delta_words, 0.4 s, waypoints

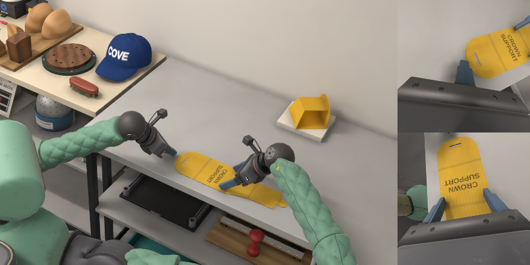R 190 1239 1330, -59 73 34, 49 0 87, 87. L 2 1231 1427, 60 73 32, 48 -1 -88, 0. Camera 1256, 5 63 78, 100 -7 0

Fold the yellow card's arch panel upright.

R left 1 down 4 tipaway 0 L right 30 down 2 away 33 tipaway 3 tipright 5
